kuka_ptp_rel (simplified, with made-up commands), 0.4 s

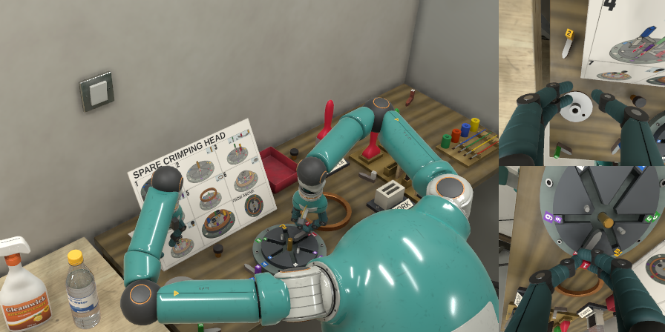R joints 121 44 -75 126 94 -99 73, 370 -49 872, 14 -17 -98, 81 58 1, 0, tips 0 -7 146, 12 2 144, -12 13 147. L joints 79 80 -29 110 -93 104 -37, 504 319 900, 12 2 -99, 10 -100 -1, 27, tips 0 23 145, 12 -21 147, -12 -21 147. Torso joints 362. Base. Camera -616 921 2172, 62 -48 -63, -60 -80 2

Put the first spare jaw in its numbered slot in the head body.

R: PTP_REL {A1 -0.23, A2 -0.02, A3 0.13, A4 0.00, A5 -0.31, A6 0.37, A7 -0.48}
L: GRIP(26.9)
